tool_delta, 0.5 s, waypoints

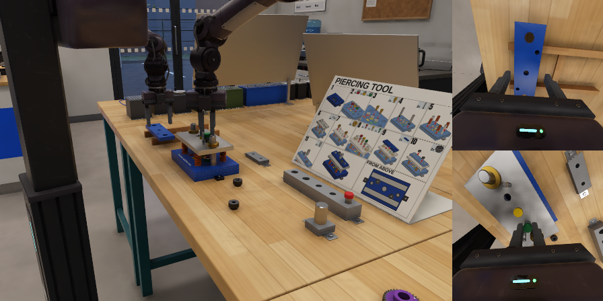R -57 285 988, 0 100 0, 100 0 -7, 19. L -255 334 1299, 0 100 0, 90 0 44, 72. Base. Camera 403, 0 33 94, 100 1 0

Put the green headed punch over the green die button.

R500500513500500500488 B500500500
